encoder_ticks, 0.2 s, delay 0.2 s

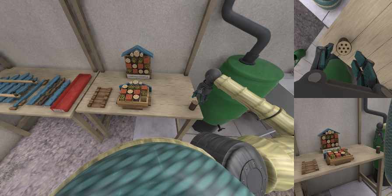R joints 128 116 54 125 -103 -98 -73, 397 -632 127, 0 0 -100, 100 -7 0, 65. Torso joints 711. Head -26 49. Camera 120 -35 736, 58 -28 -76, -44 -90 0
3504,3370,2666,3467,871,931,1212,65,711,1752,2611

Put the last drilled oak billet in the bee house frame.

3502,3370,2662,3468,867,936,1213,65,711,1753,2611
